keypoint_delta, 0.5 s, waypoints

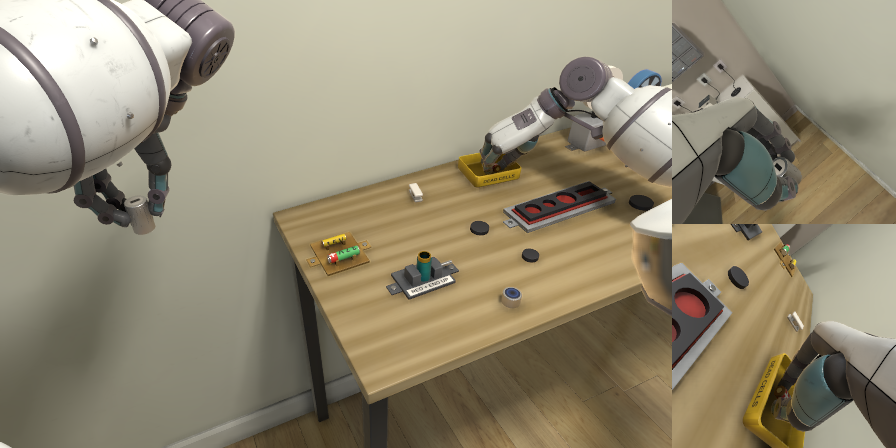R 325 611 950, -11 91 41, -97 -1 -26, 3, tips 22 41 153, 24 73 155, 9 56 78. L -291 381 534, 0 100 -1, 98 0 18, 20, tips 22 -37 153, 34 -77 155, 9 -78 154. Base. Camera 643, -4 62 78, 100 6 0

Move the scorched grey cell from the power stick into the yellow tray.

R500504500496501499505501501t503516495i502484495m500500500 L500500500485500497515500503t501486496i498509497m500508497 B500500500
